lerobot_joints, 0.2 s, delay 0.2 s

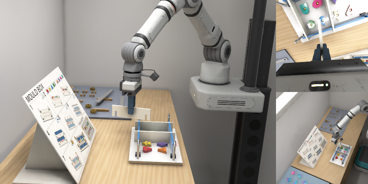R joints -49 45 85 0 50 63, 464 468 118, 0 -1 -100, 23 97 -1, 5. Torso joints 586. Base. Camera 431 1720 537, 1 -96 -27, -100 -2 4
{"j1.pos": -49.3, "j2.pos": 45.4, "j3.pos": 84.7, "j4.pos": -0.4, "j5.pos": 50.1, "j6.pos": 63.1, "grip.pos": 5, "t1.pos": 586.1, "forward.pos": 0.0, "left.pos": 0.0, "turn_left.pos": 0.0}

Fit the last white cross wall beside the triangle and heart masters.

{"j1.pos": -58.1, "j2.pos": 51.2, "j3.pos": 72.8, "j4.pos": 0.0, "j5.pos": 56.2, "j6.pos": 60.4, "grip.pos": 0, "t1.pos": 586.1, "forward.pos": 0.2, "left.pos": 0.0, "turn_left.pos": 0.0}
